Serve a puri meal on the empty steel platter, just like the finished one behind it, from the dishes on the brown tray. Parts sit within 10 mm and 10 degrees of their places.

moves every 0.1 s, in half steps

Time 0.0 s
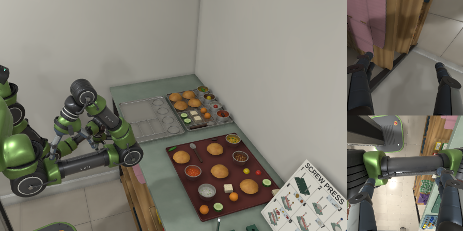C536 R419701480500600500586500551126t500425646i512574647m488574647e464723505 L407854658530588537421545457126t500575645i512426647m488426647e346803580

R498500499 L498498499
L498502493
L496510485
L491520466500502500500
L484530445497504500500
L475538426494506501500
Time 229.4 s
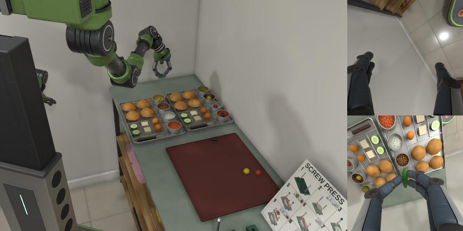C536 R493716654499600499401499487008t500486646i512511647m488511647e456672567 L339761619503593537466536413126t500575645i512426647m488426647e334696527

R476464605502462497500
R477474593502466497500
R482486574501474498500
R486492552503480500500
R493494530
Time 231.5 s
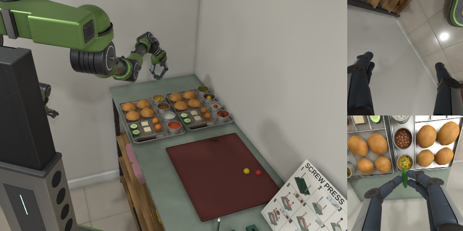C536 R489733673500600500406500465008t500486646i512511647m488511647e456674581 L339782619503593537466536413126t500575645i512426647m488426647e334714527

R500548497e500546503 L498550499e499552504
R500548497e500546503 L500550497e500552503
R500548497e500546503 L501550498e500552503
R500548497e500546503 L501548498e500552503
R500548497e500546503 L501548498e500552503
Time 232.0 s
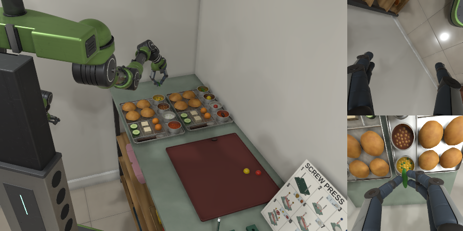C536 R489744673500600500406500465008t500486646i512511647m488511647e456685581 L339793619503593537466536413126t500575645i512426647m488426647e334726528

R500548497e500546503 L500550497e500552503
R500548497e500546503 L500550497e500552503
R500548497e500546503 L498550499e500552503
R500550497e500546503 L498550499e500552503
R500546497e500546503 L500546500e500552503
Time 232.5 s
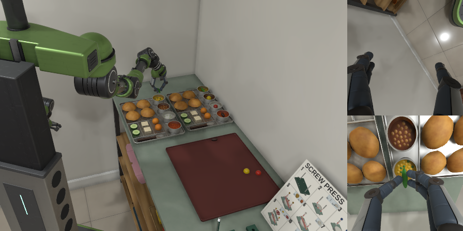C536 R489755673500600500406500465008t500486646i512511647m488511647e456696581 L339804619503593537466536413126t500575645i512426647m488426647e334737528

R500538497e500548503 L501538498e500552503
R500524497e500534503 L501524498e500538503
hold
hold
hold
hold
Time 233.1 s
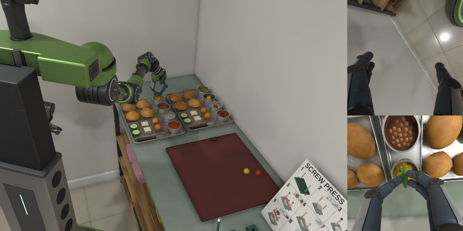C536 R489760673500600501406500465008t500486646i512511647m488511647e456703581 L339809619503593537466536413126t500575645i512426647m488426647e334744527

hold
hold
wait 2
R499510492
R498524489
R498536489
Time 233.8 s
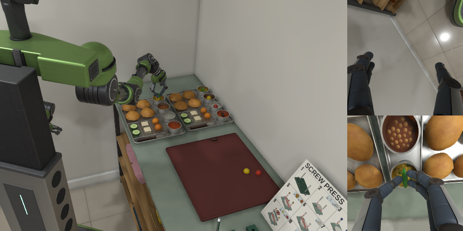C536 R488763672500600500406500465008t500486646i512511647m488511647e456704581 L339810619503593537466536413126t500575645i512426647m488426647e334744527

R500540493
R499534494
R501524496
hold
Ri500498499m500496498
